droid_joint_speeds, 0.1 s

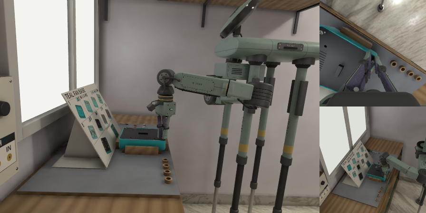R joints -103 97 79 120 78 97 -51, 526 270 854, -2 -1 -100, -53 85 0, 7. Torso joints 587. Base. Camera 600 1152 1144, -6 -98 -19, -100 5 6

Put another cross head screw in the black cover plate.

[-0.01, 0.09, 0.06, -0.01, -0.01, -0.08, 2.17, 1.00, -0.003, 0.000, 0.000, 0.00]
